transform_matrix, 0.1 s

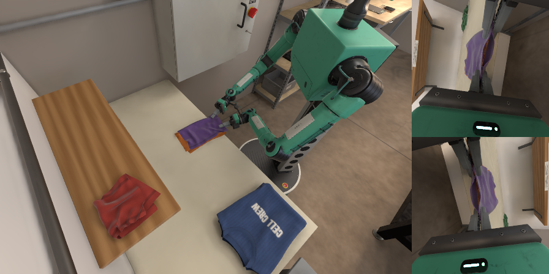R 525 -110 796, 65 69 -32, 29 17 94, 4. L 483 -25 797, 94 16 -30, -28 -16 -95, 6. Base. Camera 702 748 1776, -9 -58 -81, -99 9 5
right matrix: -0.699 0.287 0.655 0.525 0.709 0.165 0.685 -0.110 0.088 0.944 -0.319 0.796; gripper: 0.004
left matrix: 0.200 -0.276 0.940 0.483 -0.974 -0.157 0.161 -0.025 0.103 -0.948 -0.301 0.797; gripper: 0.006
base: 0.000 0.000 0.000

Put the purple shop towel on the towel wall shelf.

right matrix: -0.596 0.278 0.753 0.507 0.800 0.130 0.586 -0.089 0.065 0.952 -0.300 0.806; gripper: 0.005
left matrix: 0.103 -0.267 0.958 0.472 -0.989 -0.129 0.070 -0.001 0.105 -0.955 -0.277 0.805; gripper: 0.005
